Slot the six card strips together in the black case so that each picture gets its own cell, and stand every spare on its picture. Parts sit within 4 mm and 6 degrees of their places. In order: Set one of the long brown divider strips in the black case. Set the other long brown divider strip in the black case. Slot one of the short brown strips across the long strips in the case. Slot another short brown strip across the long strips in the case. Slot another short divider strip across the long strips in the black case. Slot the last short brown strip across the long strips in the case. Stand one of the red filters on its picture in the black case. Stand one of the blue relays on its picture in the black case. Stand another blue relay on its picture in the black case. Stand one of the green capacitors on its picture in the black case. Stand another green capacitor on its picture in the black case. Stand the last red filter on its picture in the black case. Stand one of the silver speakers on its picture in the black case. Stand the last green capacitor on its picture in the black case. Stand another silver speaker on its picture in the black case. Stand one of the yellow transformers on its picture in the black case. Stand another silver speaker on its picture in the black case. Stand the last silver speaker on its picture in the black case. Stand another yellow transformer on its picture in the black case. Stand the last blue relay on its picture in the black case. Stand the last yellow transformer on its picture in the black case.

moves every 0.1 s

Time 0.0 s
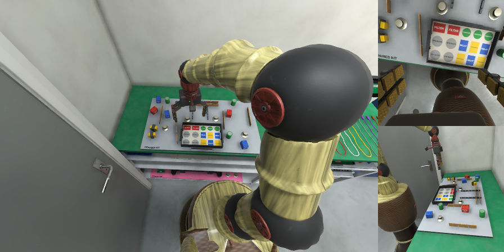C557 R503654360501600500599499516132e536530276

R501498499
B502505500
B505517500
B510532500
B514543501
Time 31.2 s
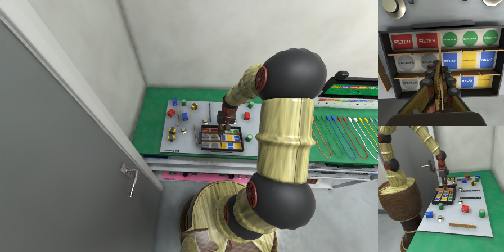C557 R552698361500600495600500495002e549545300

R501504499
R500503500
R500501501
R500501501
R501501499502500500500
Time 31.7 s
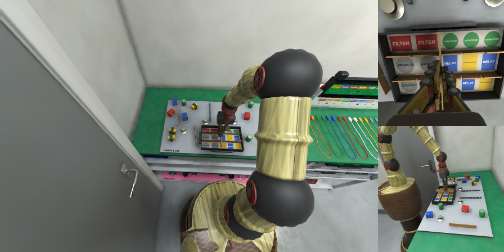C557 R552700362500600495600500495002e549546302

R501502498504500500500
R500502497504500500500
R500503498
R500504499501500499500
R500505499
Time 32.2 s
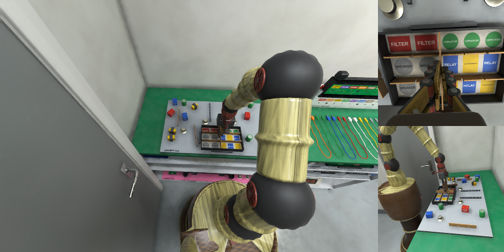C557 R552703362500600500600500495002e549546302

R500504499
R501504499
R501504499
R501504499
R500504499
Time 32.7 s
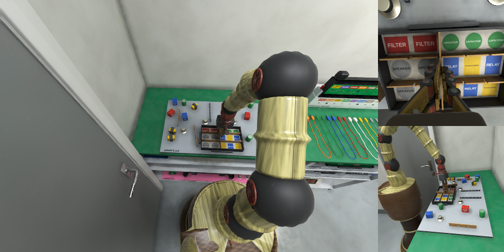C557 R552706362501600500600499495002e549548303

R500504499
R500504499
R501503499
hold
hold
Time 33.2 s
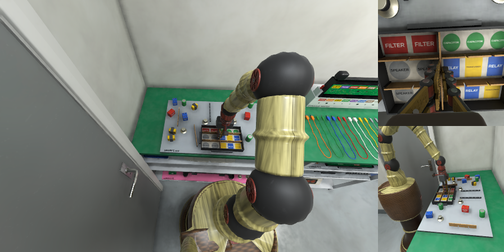C557 R552708361500600500600500495002e549549305

R500499499500500500510
R500499499500500500508
hold
hold
R501498500
R501498500
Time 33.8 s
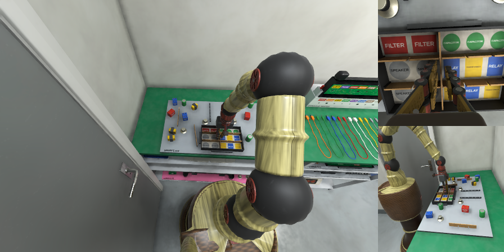C557 R552708362501600500600499495014e549549305

hold
hold
R500495499
R500490499500499500495
R499480500
R497472500500496500500
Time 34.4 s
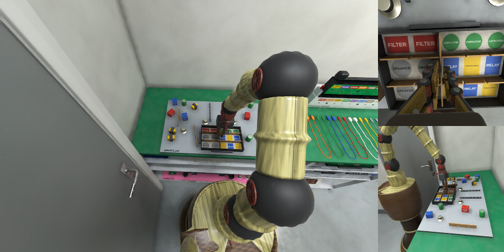C557 R552704361501600500600499496008e549547302

R490469505500486500500
R481473509500475500500
R471483516500464500500
R466493520500455501500
R463498522500451501500
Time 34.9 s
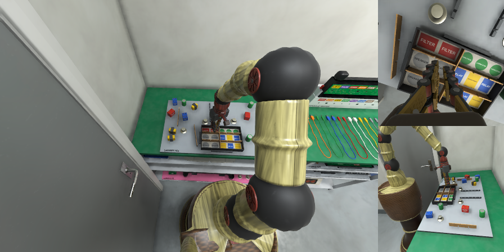C557 R541693369500600500589500546008e544544300

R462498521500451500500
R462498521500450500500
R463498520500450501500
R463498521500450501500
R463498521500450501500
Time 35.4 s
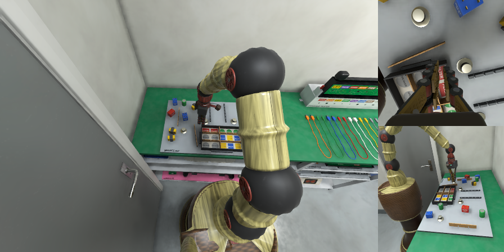C557 R520693380500600499517501599008e535548307

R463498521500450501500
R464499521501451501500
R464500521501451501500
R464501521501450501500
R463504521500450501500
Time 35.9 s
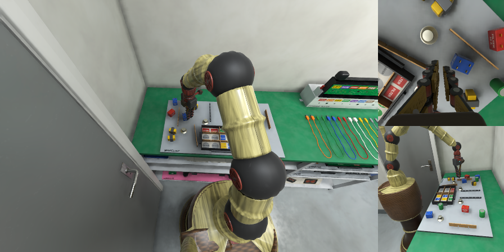C557 R500694392501600499431501573008e525555315

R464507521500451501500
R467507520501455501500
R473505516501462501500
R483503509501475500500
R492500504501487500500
